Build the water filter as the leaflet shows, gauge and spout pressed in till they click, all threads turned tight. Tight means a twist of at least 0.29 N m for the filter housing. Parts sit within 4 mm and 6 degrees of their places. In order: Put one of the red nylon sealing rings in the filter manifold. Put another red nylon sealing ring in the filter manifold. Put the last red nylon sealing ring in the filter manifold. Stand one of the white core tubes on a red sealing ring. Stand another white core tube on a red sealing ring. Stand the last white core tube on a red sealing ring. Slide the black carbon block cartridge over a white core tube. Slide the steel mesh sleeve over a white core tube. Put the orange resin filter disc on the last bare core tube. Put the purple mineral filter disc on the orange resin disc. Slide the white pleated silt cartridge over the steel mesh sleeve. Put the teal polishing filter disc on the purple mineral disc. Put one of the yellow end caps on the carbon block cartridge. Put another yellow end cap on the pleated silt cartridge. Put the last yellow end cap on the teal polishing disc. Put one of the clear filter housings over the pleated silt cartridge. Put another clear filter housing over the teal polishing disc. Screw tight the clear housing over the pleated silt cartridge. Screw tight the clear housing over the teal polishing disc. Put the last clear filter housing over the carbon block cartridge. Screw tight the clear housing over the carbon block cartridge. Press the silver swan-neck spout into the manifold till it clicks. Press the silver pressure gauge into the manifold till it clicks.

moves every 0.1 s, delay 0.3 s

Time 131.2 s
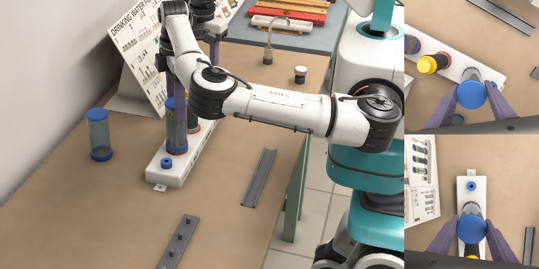C534 R502702616500600500588500453055e570620645 L485702566500600500529500404056e506645495

hold
hold
hold
hold
R500500500
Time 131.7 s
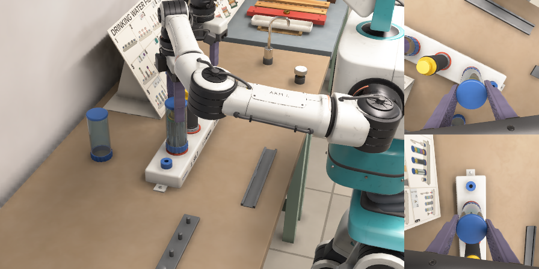C534 R502702616500600500588500452055e570620645 L485702566500600500528500404065e506645495

R500500500500496500500 L500500500500496500500
R500500500500477500500 L499500500500478500500
R500500500500457500500 L499500500500458500500e501495500
R499501501500449500500 L500500500500449500500
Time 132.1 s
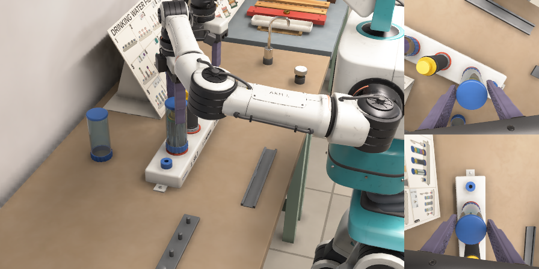C534 R503702616500600500588500453065e571620645 L485702567500600500529500404066e506645495

R499500501500448500500 L500499500500448500500
R499500500500448500500e499506503 L500500500500448500500
R499500499500448500500 L500500500500448500500
R500500499500448500500 L500500500500448500500
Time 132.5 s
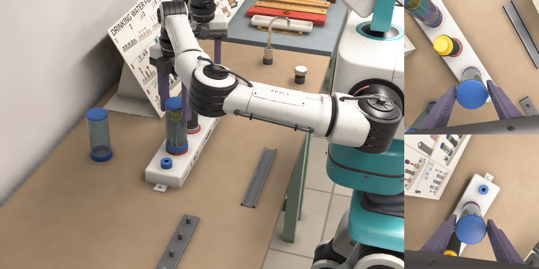C534 R502702617500600500599500514065e570623647 L485702566500600500579500439066e506644495

R500500500500448500500 L500500500500447500500
R500500500500447500500 L500500500500447500500
R499500500500447500500 L500500499500448500500
R500500500500448500500e500504502 L500500499500448501500
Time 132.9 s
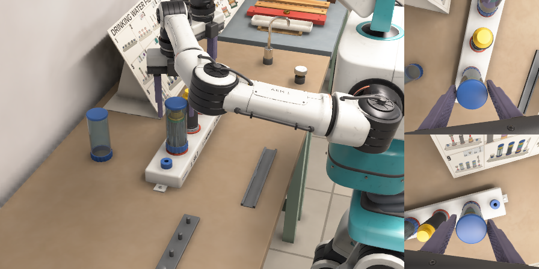C534 R502702616500600500559500581065e570627648 L485702566500600500599500514066e506643495

R500501499500448500500 L500500500500448501500
R500500499500448500500 L500500500500448500500
R500500500500448500500 L500500500500447500500
R501500500500448500500 L500500500500447500500
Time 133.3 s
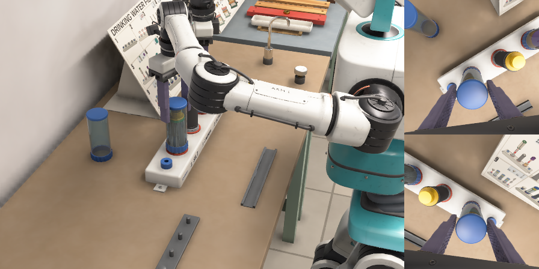C534 R502702616500600500483500599065e569630649 L485702566500600500559500581066e506641494

R500500500500447500500 L500500500500448500500
R500500500500447500500e499504501 L500500500500448500500e502492501
R500500500500452500500 L500500500500451500500
R501500500500470500500 L500499500500470500500
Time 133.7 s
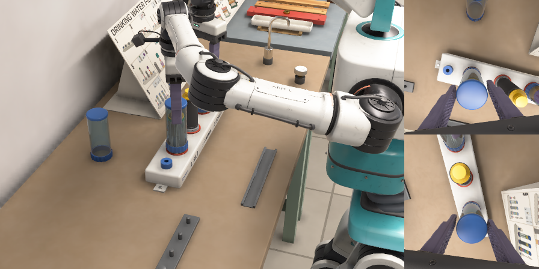C534 R502702616500600500417499556065e569633651 L485702566500600500483500598066e507640494

L500499500500490500500
hold
R500500500500500499480 L500501500500500500480
hold
